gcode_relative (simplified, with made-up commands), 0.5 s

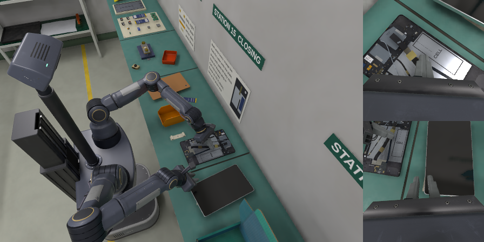R 433 -296 908, 61 16 -78, 26 -97 0, 18. L 603 -124 820, 33 -51 -80, -84 -54 -1, 0. Base. Camera 248 -677 1897, 19 58 -80, 95 -32 -1

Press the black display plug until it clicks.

T1 G91 G1 X0.0 Y-0.1 Z-0.1
T2 G91 G1 X62.9 Y0.0 Z25.1 A-4.7 B5.4 C5.7 S16.0
